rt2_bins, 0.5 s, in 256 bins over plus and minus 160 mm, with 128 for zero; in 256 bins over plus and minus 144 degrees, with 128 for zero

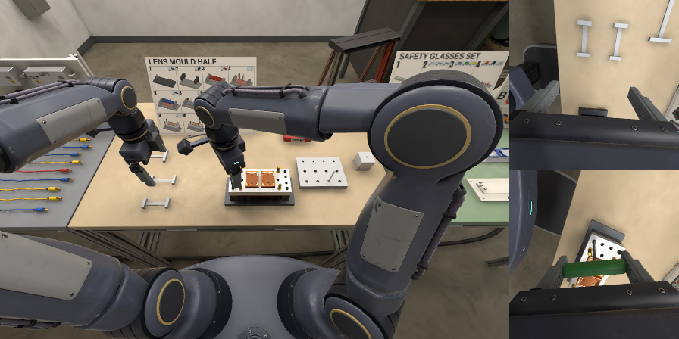R 367 70 183, 0 0 -100, 87 48 0, 83. L 388 279 187, 0 0 -100, 100 0 0, 110. Base. Head 0 55. Camera 44 1 655, 57 0 -82, 0 -100 0

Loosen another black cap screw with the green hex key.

0 128 128 127 128 128 176 93 128 128 128 128 128 128 0 128 128 128 128 128
